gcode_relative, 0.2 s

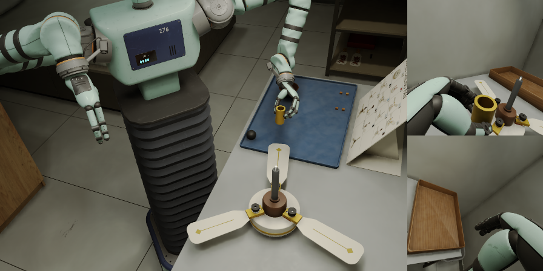R 470 -239 1411, 0 0 -100, 100 0 0, 81, tips 13 -10 103, 18 89 104, 3 90 105. L 279 345 1071, 37 -74 -56, -89 -45 0, 25, tips 13 -20 104, 18 -58 105, 3 -57 105. Base. Camera 1168 -222 1938, -71 22 -67, 38 92 -10

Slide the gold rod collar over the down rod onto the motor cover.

T2 G91 G1 X49.2 Y-22.1 Z19.3 A0.0 B0.3 C-1.9 S10.0
